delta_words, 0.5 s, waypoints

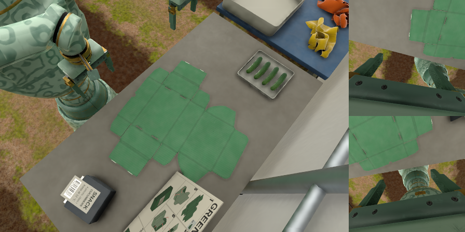R -238 539 329, 0 100 0, -64 0 -77, 110. L 38 568 624, 0 100 0, -64 0 -77, 110. Base. Camera 813, 1 93 36, 100 -1 0

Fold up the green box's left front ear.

R left 1 near 1 tipaway 0 L left 1 up 1 near 1 tipaway 0 B506587560
